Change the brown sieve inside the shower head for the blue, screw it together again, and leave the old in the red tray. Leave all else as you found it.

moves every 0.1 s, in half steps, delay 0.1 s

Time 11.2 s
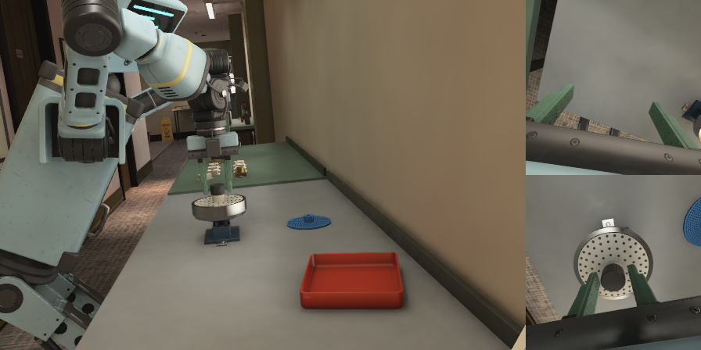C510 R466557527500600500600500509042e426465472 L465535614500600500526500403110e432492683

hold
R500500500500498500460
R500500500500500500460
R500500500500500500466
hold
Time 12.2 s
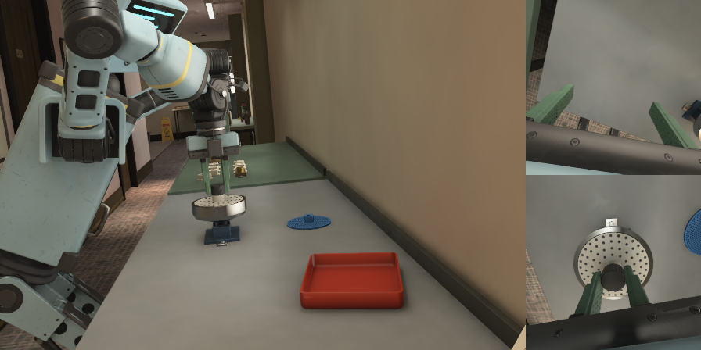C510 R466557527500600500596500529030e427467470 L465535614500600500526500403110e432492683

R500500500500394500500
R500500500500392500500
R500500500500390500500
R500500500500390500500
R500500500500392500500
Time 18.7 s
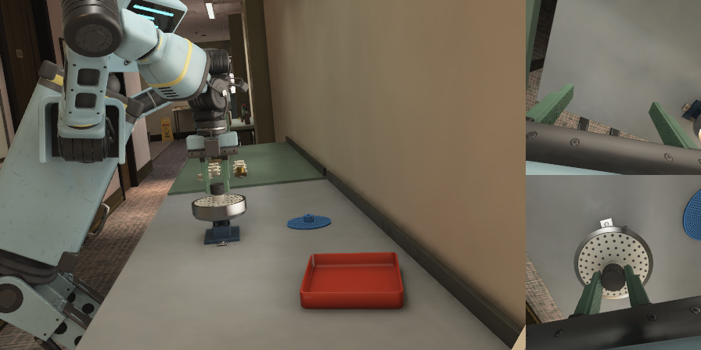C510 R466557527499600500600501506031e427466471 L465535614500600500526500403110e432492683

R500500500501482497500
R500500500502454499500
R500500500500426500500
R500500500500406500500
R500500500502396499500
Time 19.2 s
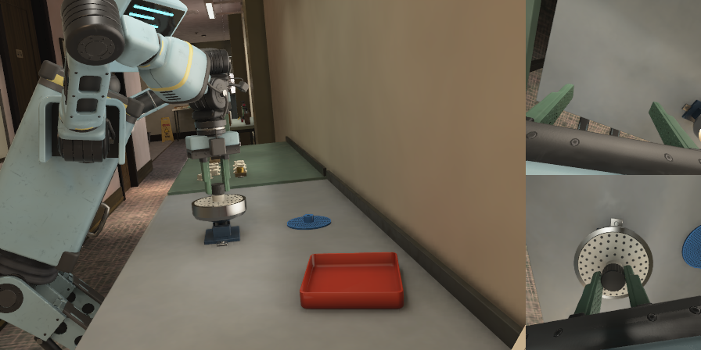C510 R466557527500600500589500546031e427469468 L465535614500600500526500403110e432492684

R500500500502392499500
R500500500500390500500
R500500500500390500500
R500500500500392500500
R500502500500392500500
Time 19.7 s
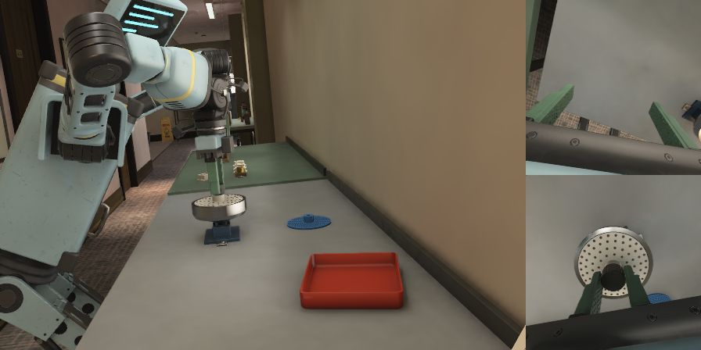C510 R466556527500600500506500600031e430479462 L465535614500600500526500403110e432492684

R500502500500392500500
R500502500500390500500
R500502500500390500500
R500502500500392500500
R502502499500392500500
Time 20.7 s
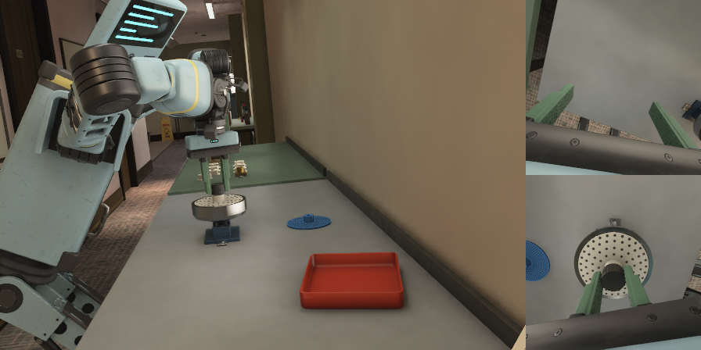C510 R466556527500600500409500458031e433492457 L464535614500600500526500403110e432492683

R502502499498390501500
R502502499498392501500
R502502499498392501500
R502502499498390501500
R502502499498400501500
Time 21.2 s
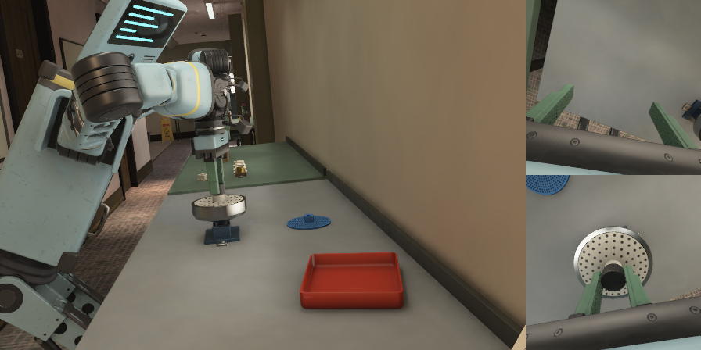C510 R466556527500600501491501400031e434495456 L465535614500600500526500403110e432492683

R502502499499414498500
R502502499499440498500
hold
R502502499499494498500
hold
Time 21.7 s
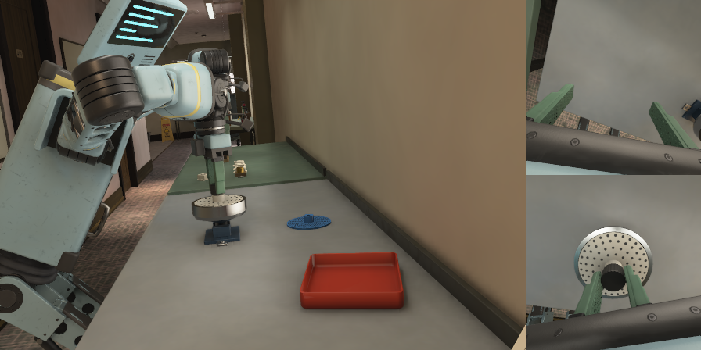C510 R466556527500600501544501410031e434496456 L465535614500600500526500403110e432492683

hold
R502502499499502498511
hold
hold
hold
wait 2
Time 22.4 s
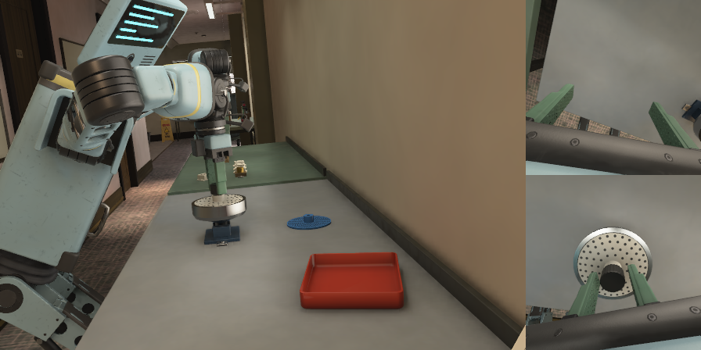C510 R466556527500600501544500410042e434496456 L465535614500600500526500403110e432492683

R500500500500516500500
R500500500500546500500
R500500500500574500500
R501498502500594500500e501496502
R501500502500604500500
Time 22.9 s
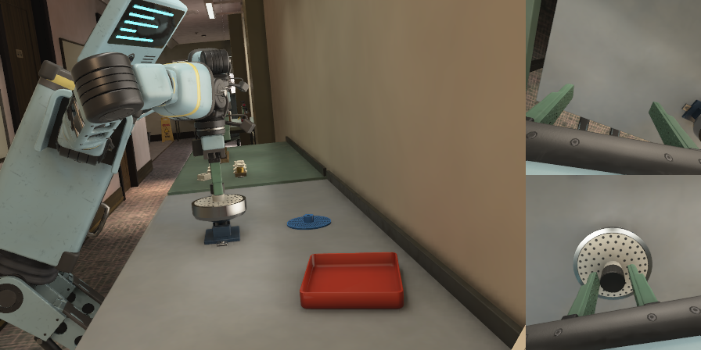C510 R466556527500600500505500400042e434495456 L465535614500600500526500403110e432492683

R500500500500608500500
R500500500500610500500
R500500500500610500500
R500500500500608500500
R500500500502608499500
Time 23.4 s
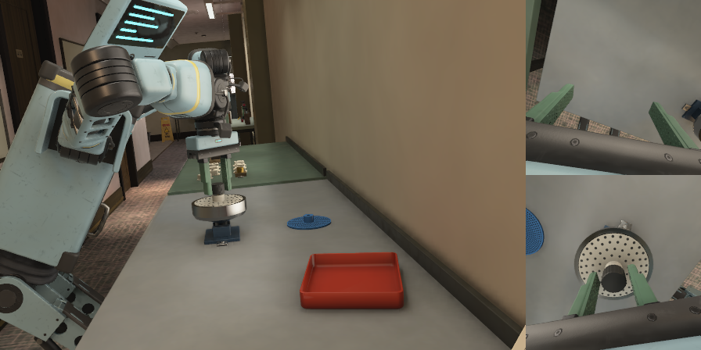C510 R466556527500600500417500445042e433493457 L465535614500600500526500403110e432492683

R500500500500608500500
R500500500500608500500
R500500500500610500500
R498500501500610500500
R500500500500608500500e498486504
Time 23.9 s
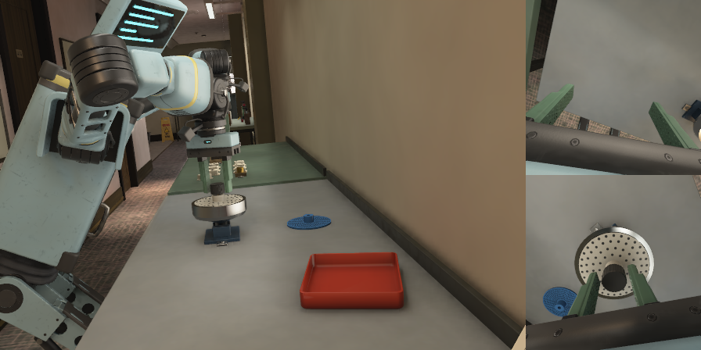C510 R466556527500600500410500544042e432488458 L465535614500600500526500403110e432492683

R500498500500608500500
R500500500500610500500
R500500500502608499500
R500500500500608500500
R500500500500610500500
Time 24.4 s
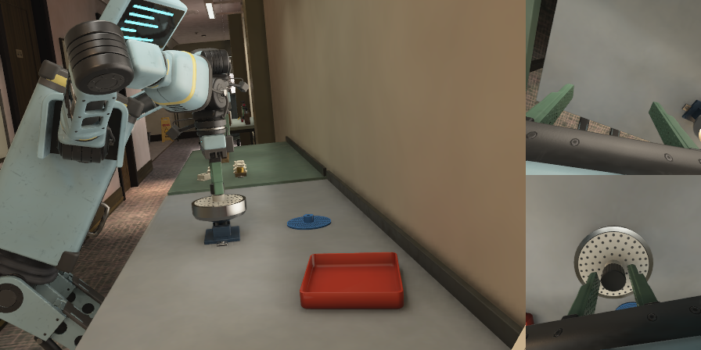C510 R466556527500600500491500600042e431483460 L465536614500600500526500403110e432492683

R500500500500608500500
R498498501500608500500
R500500500500610500500
R500500500500610500500
R500500500500600500500
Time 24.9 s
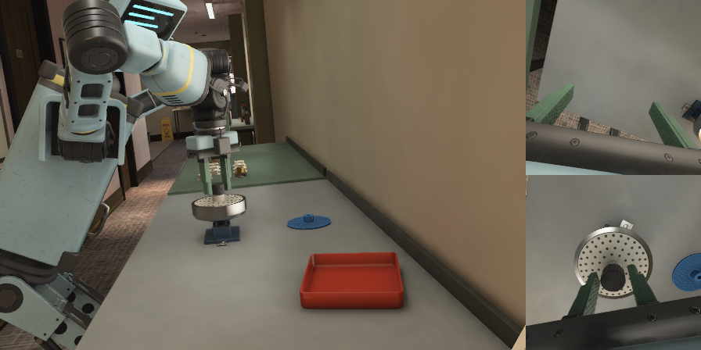C510 R467556527500600500582500557042e429474465 L465535614500600500526500403110e432492683

R500498500502584499500
R500498500502558499500
R499500498500526500500
hold
R500500500
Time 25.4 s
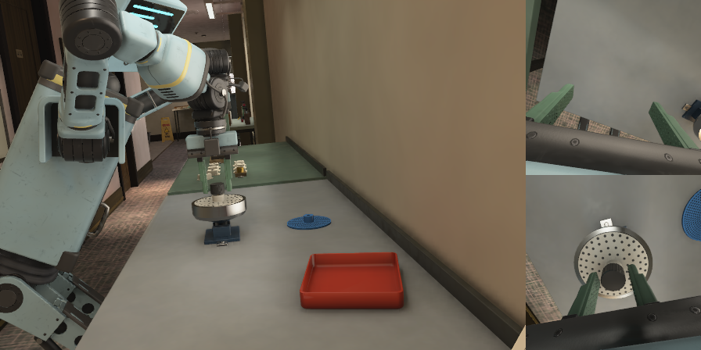C510 R466556527500600500600500506042e426467469 L465535614500600500526500403110e432492683

hold
R500500500500500500460
R500500500500500500460
R500500500500500500465
hold
R500500500500484500500
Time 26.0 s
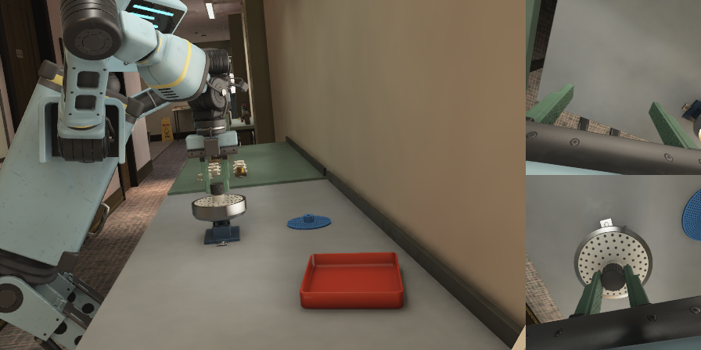C510 R466556527500600500600500506030e426467469 L465535614500600500526500403110e432492683

R500500500500454500500
R501500502500426500500
R501500502500406500500
R501500502500394500500
R500502500500392500500
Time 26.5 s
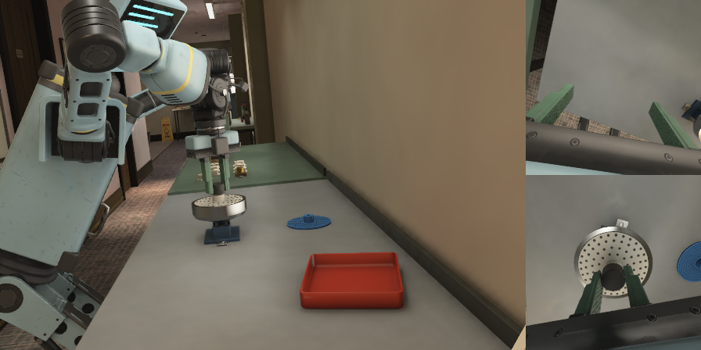C510 R466556527500600500578500563030e428473466 L465535614500600500526500403110e432492683

R500502500500392500500
R500502500500390500500
R500502500500390500500
R500502500500392500500
R500502500500392500500
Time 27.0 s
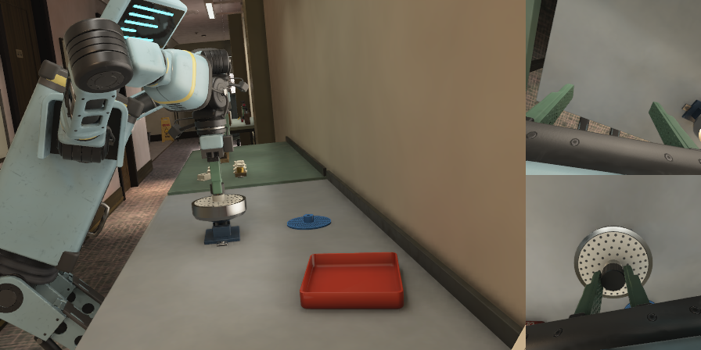C510 R466556527500600500486500599030e431482461 L465535614500600500526500403110e432492684

R500502500500392500500
R500502500500392500500
R500502500500390500500
R502502499500390500500
R502502499500392500500
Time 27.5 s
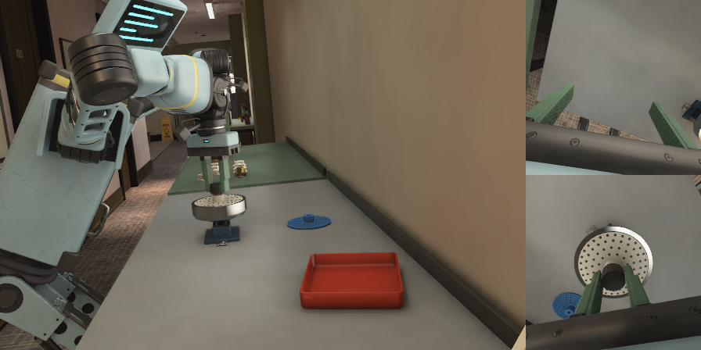C510 R466556528500600500407500538030e432488458 L465535614500600500526500403110e432492684

R502502499500392500500
R502502499500390500500e505522493
R502502499500390500500
R502502499500392500500
R502502499500392500500
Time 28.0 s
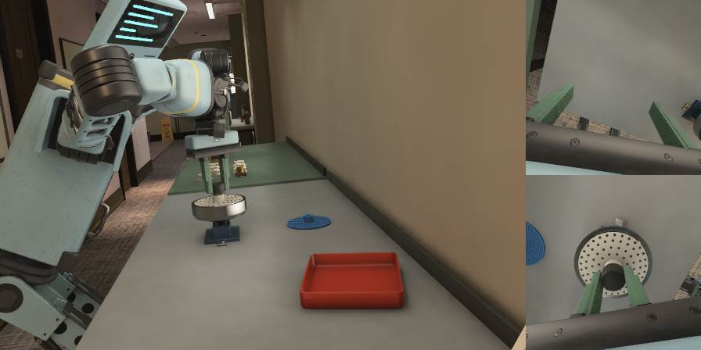C510 R466556528500600500420500440030e433493457 L465535614500600500526500403110e432492684

R503502498500390500500
R503502498500390500500
R503502498500392500500
R503502498500400500500e503512498
R503502498499414498500
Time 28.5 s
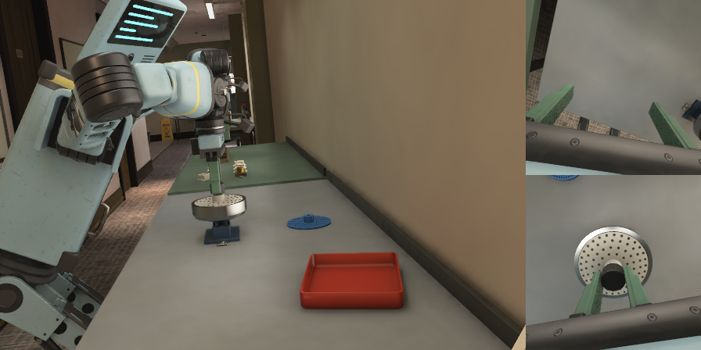C510 R466556527500600501510501401030e434495456 L464535614500600500526500403110e432492684

R503502498499440498500
R504502500500474500500
R504502500500494500500
hold
hold
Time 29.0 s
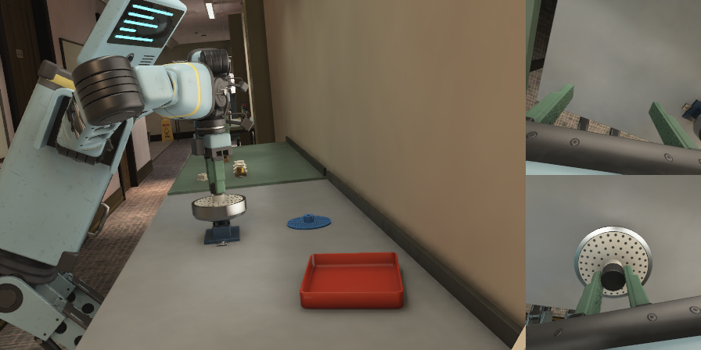C510 R466556527500600501545501411030e434497456 L464535614500600500526500403110e432492683

R502502499499502498512
hold
hold
R501500502
R501500502500516500500
R500500500500546500500
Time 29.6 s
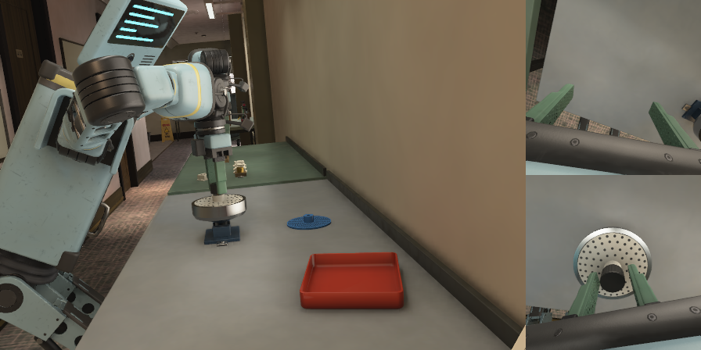C510 R466556527500600500544500410042e434496456 L465535614500600500526500403110e432492683

R500500500500574500500
R500500500500594500500
R500500500500604500500e500500500
R500500500500608500500
R500500500500610500500
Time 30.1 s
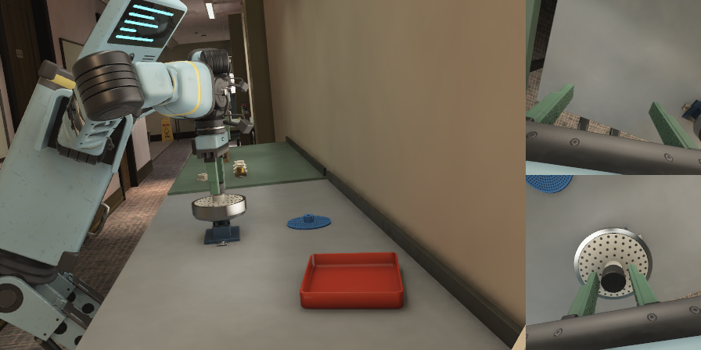C510 R466556527500600500475500403042e434495457 L465536614500600500526500403110e432492683

R500498500502610499500
R500500500502608499500
R500500500500608500500
R500500500500608500500
R498500501500608500500
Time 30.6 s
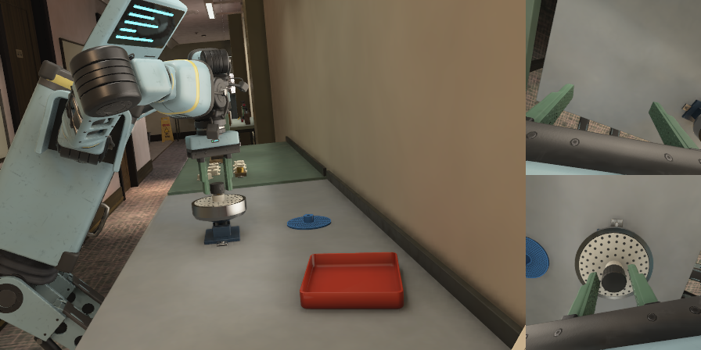C510 R466556527500600500404500473042e433492457 L465535614500600500526500403110e432492683

R498500501500610500500
R500500500500610500500
R500500500500608500500
R500500500500608500500
R500500500500608500500
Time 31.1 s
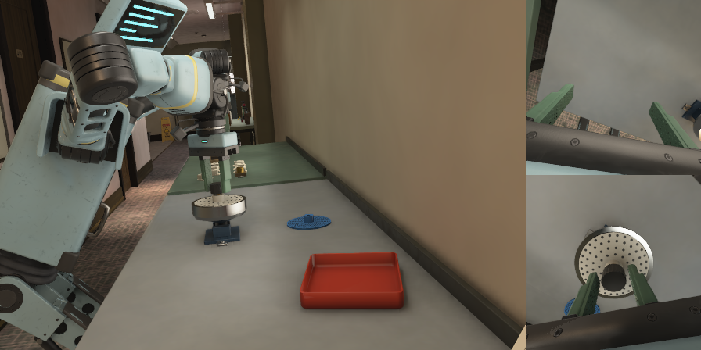C510 R466556527500600500428500569042e432487459 L465535614500600500526500403110e432492683

R500500500502608499500
R500500500502610499500
R500500500500610500500
R500498500500608500500
R500498500500608500500
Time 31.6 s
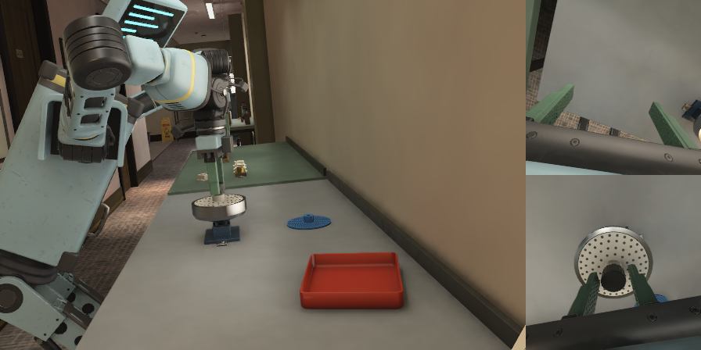C510 R466556527500600500523500597042e430480462 L465535614500600500526500403110e432492683

R500500500500608500500
R500500500500608500500
R500500500502600499500
R500500500502586499500
R500500500500560500500
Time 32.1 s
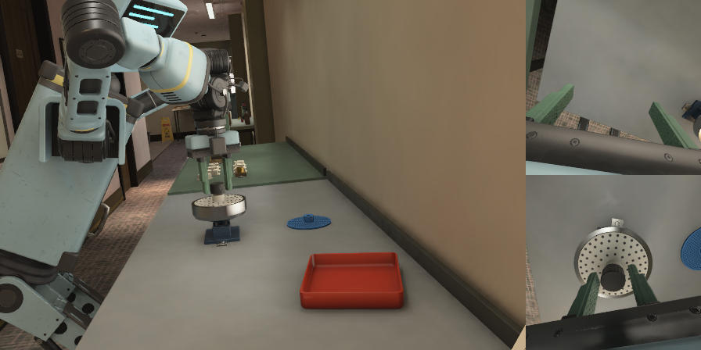C510 R467556527500600500595500532042e427470467 L465535614500600500526500403110e432492683

R500500500500526500500
hold
hold
R500498500500500500460
R500498500500500500460
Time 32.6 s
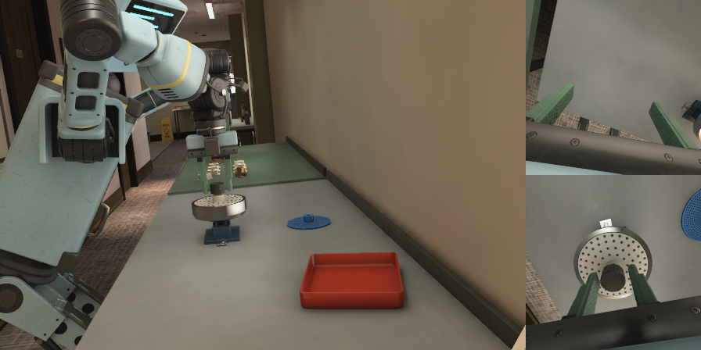C510 R467556527500600500600500506042e426467469 L465535614500600500526500403110e432492683

R500500500500500500460
hold
R500500500500494500500
R500500500500468500500
R500500500500440500500
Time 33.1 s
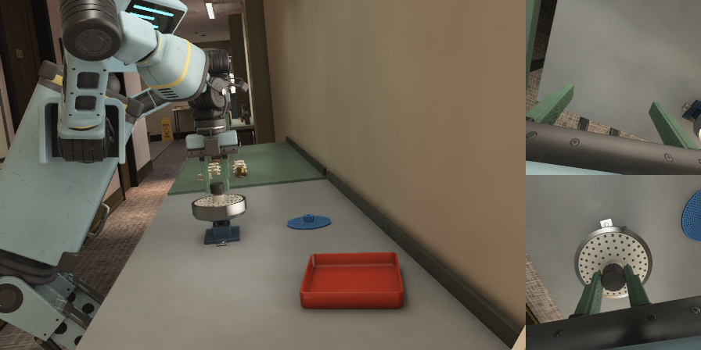C510 R466556527500600500600500507031e426468469 L465535614500600500526500403110e432492683

R500502500500416500500
R500502500500400500500
R500502500500392500500
R500502500500390500500
R500502500500390500500
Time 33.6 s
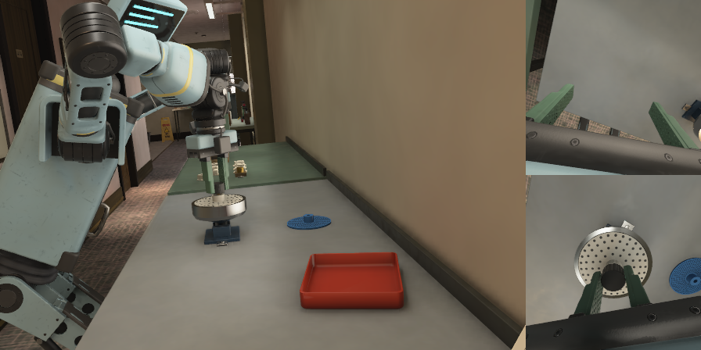C510 R466556527500600500564500577031e429476463 L465535614500600500526500403110e432492684

R500502500500392500500
R500502500500392500500
R500502500500392500500
R500502500500392500500
R500502500500390500500
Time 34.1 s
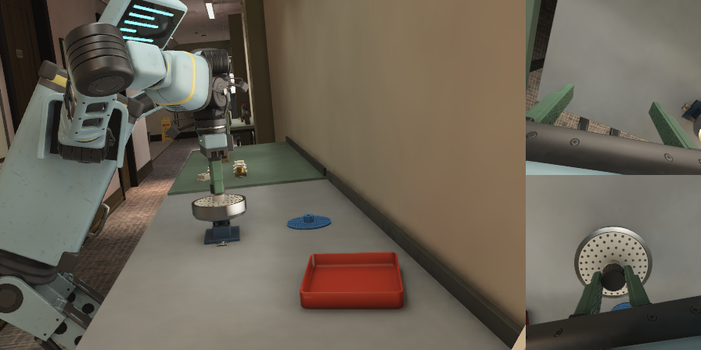C510 R466556527500600500466500594031e431484460 L465535614500600500526500403110e432492684

R502502499500390500500
R502502499500392500500
R502502499500392500500
R502502499500390500500e506520494
R502502499500390500500
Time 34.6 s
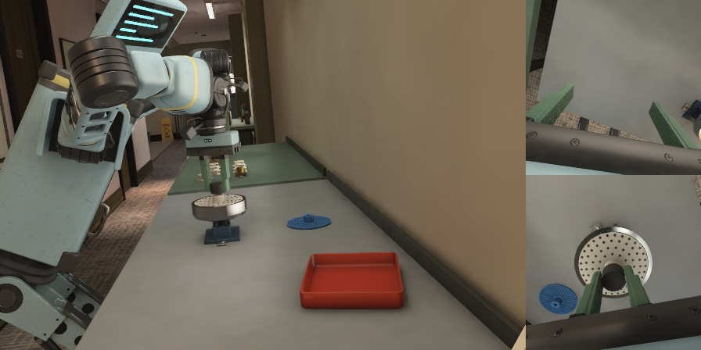C510 R466556527500600500402500519031e432489458 L465535614500600500526500403110e432492684

R502502499500392500500
R502502499500392500500
R502502499500390500500
R502502499500390500500
R502502499500392500500
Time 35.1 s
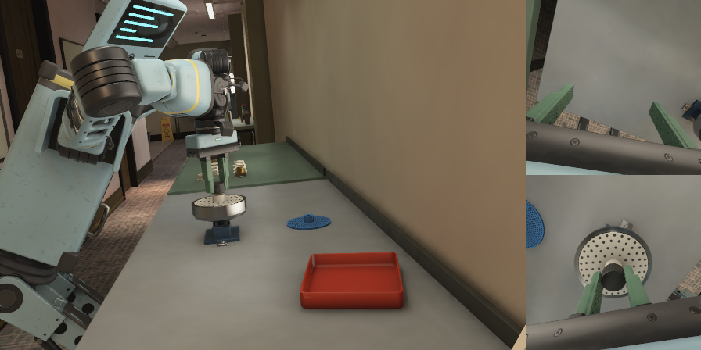C510 R466556527500600500434500425031e433493457 L465535614500600500526500403110e432492683

R502500499500392500500e504518495
R502498499500394500500
R502496499500406500500
R502496499500424500500
R502498499500458500500
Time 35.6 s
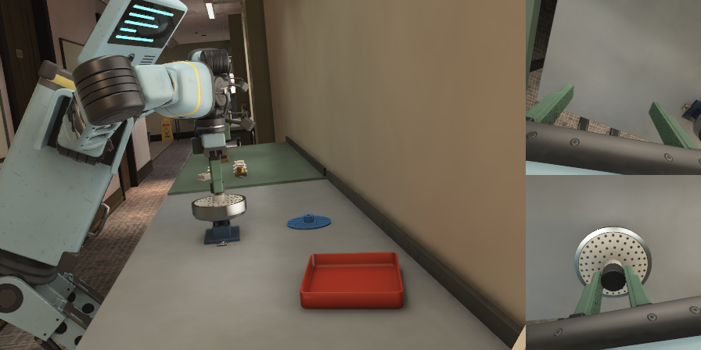C510 R466555527500600500527500404031e434496456 L465535614500600500526500403110e432492683

R502500499500486500500
hold
hold
R502492499
R502484499
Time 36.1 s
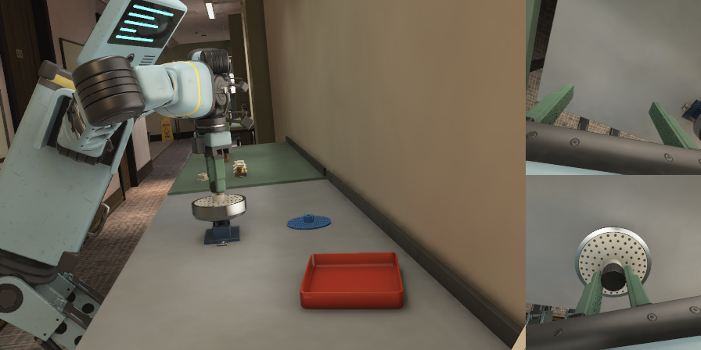C510 R466555527500600501545501411031e434497456 L465535614500600500526500403110e432492683

R502474499
R503464498499504498500
R516456491500516500500
R532456479500530500500
R554470466500542500500
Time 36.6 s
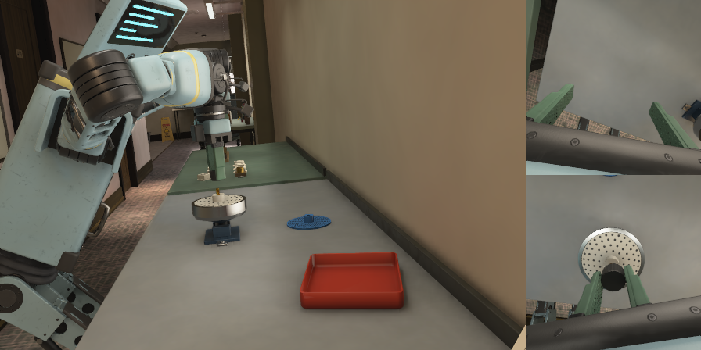C510 R468547526500600500540500408031e433494456 L465535614500600500526500403110e432492683

R574490457498548501500
R582510450498552501500
R582526450498552501500
R573548455500552500500
R564566463499552498500
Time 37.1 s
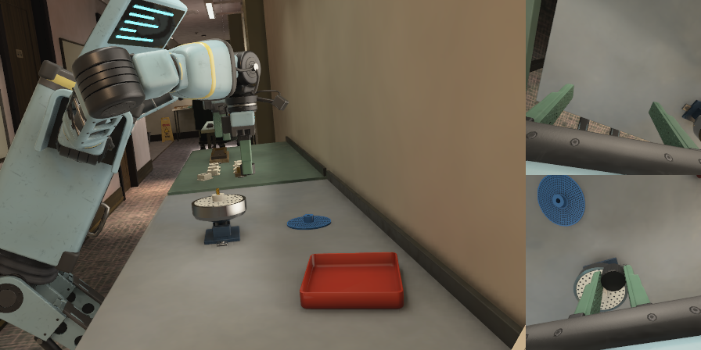C510 R487545515499600500496500400031e435493458 L465535614500600500526500403110e432492684

R548580472499552498500
R536590479499552498500
R523596484499552498500
R514594492499552498500e519522505
R505578497499552498500
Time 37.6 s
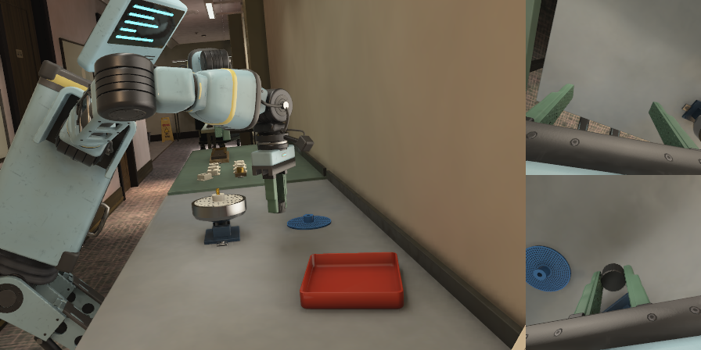C510 R500567508499600500449500414031e441496460 L465535614500600500526500403110e432492683

R502558499499550498500
R500538500499544498500
R500524500500536500500
R500512500500520500500
hold
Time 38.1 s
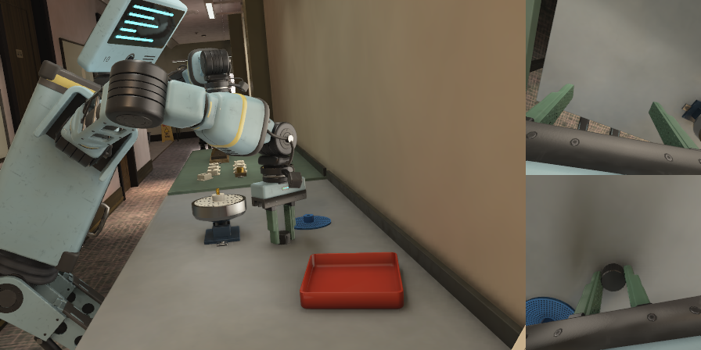C510 R501582508500600500417500444031e444499462 L465535614500600500526500403110e432492683

hold
R497508499501500502515
hold
R499506498498500501500
hold
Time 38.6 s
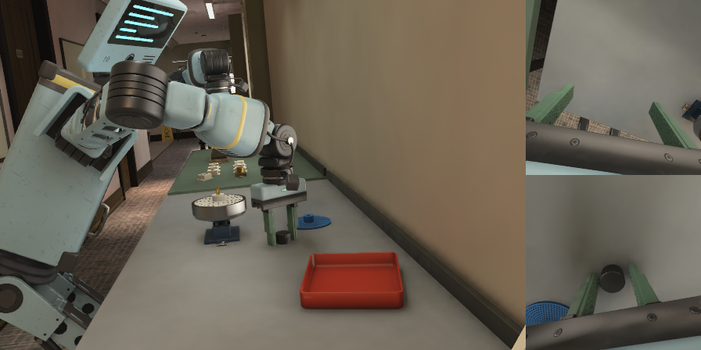C510 R501582508500600501415500447046e444499461 L465536614500600500526500403110e432492683

R500500500
R500486500
R500464500
R498436504
R494416506
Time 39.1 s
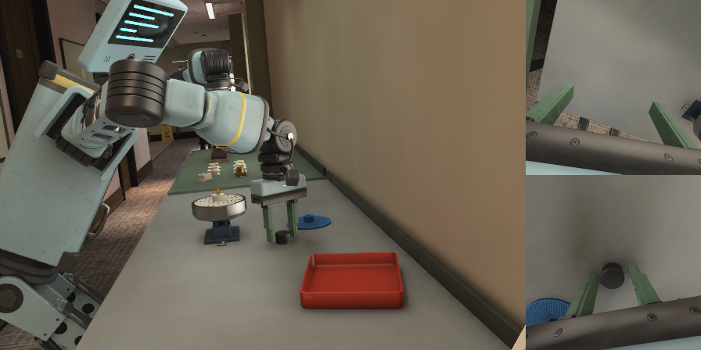C510 R501579507500600500415500447046e443498461 L465536614500600500526500403110e432492683

R485406511
R474408515
R457416525
R444428535
R430446543502500499500
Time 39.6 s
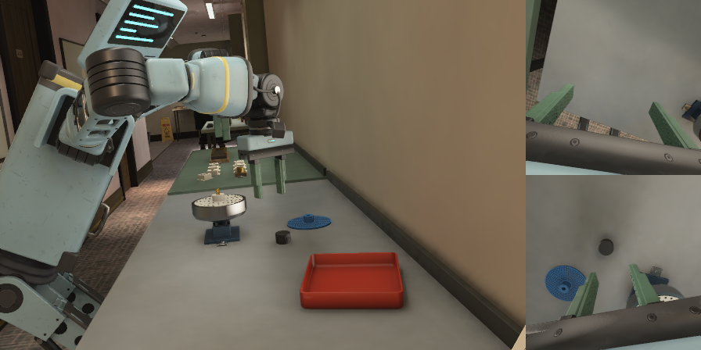C510 R495555511500600500415500447046e437493459 L465535614500600500526500403110e432492684

R421464548
R416484551
R418502550
R432524542
R453542530
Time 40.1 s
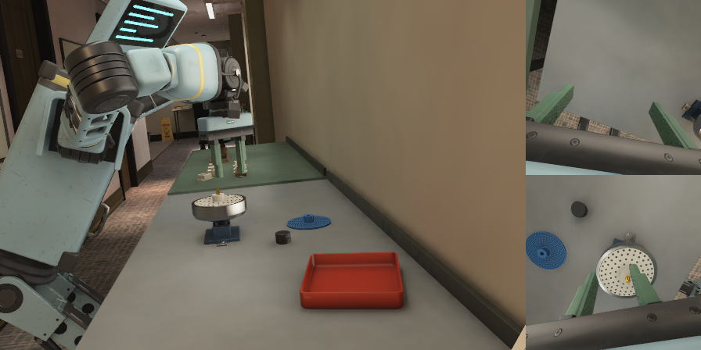C510 R473547523501600500415500447046e432491457 L465535614500600500526500403110e432492683

R476552514
R493550504
R498540501
R498528501
R500514500
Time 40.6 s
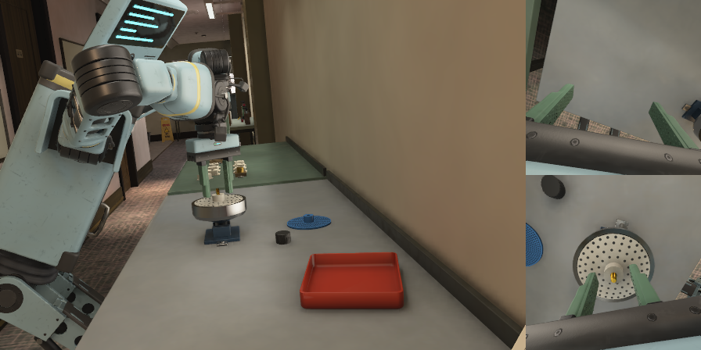C510 R466559527500600500415500447046e434493457 L465535614500600500526500403110e432492683

hold
hold
R500500500500498500460
R500500500500498500460
R500500500500500500460
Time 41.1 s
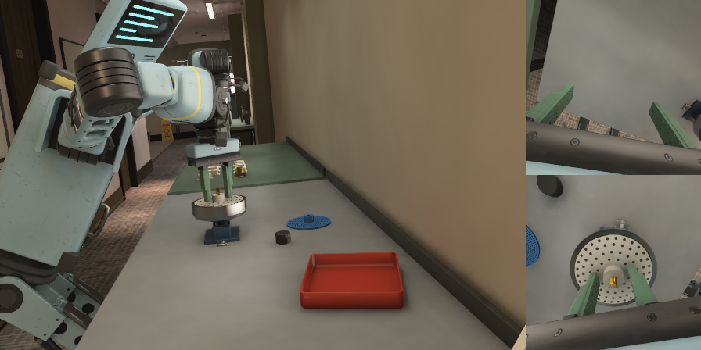C510 R466561527500600500416500446035e434493457 L465535614500600500526500403110e432492683

R500500500500500500473
R500496500
R500480500e496500498
R500462500e495498499
R500446500
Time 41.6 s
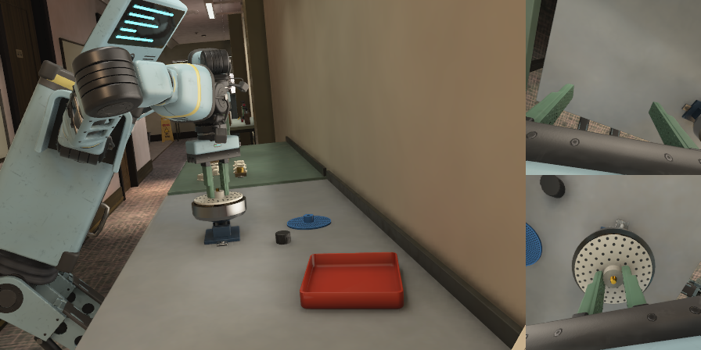C510 R466558527500600500416500446025e434493457 L465535614500600500526500403110e432492683

R501436497
R504438484
R508450463
R514470436
R516490417
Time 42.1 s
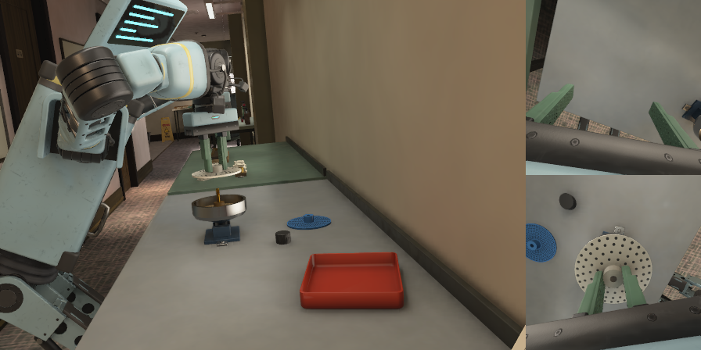C510 R468542521500600500416500446025e429493455 L465535614500600500526500403110e432492684

R518512407
R517528409498500501500
R514544425
R513554439e483598498
R509566448e472574500
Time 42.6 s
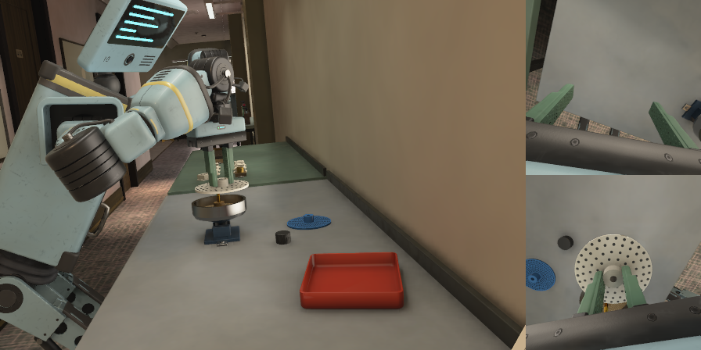C510 R472548498500600501416501446025e423524448 L465535614500600500526500403110e432492684

R506582455e462556499
R505594465e456536496
R503596477e457520493
R500584488e468518497
R500566496500500500500e482516501
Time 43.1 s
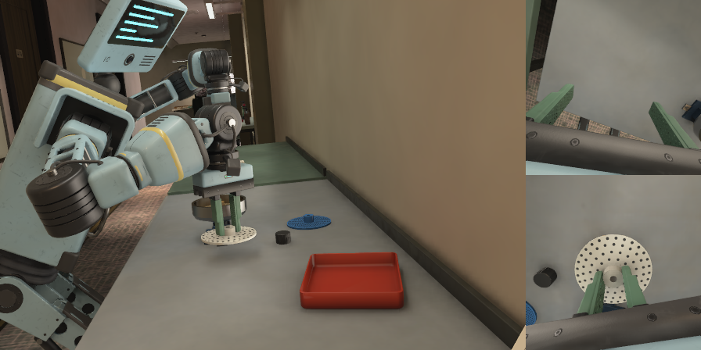C510 R474571489500600500416500446025e413538447 L465536614500600500526500403110e432492684

R500548500e488510500
R500532500
R498518501
hold
hold
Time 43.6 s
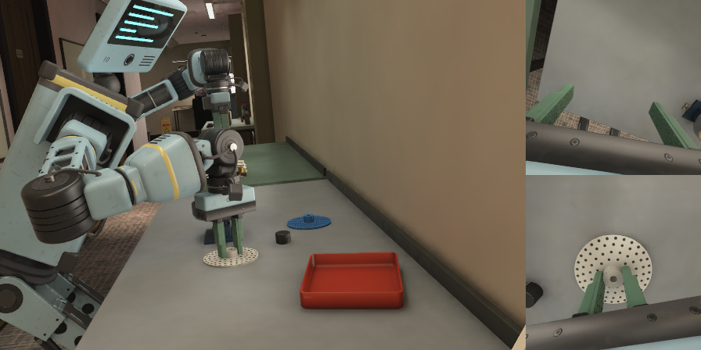C510 R474580488500600500416500446025e410541447 L464535614500600500526500403110e432492683

R498508501500500500516
hold
hold
R500504500
R500502500
R500488500
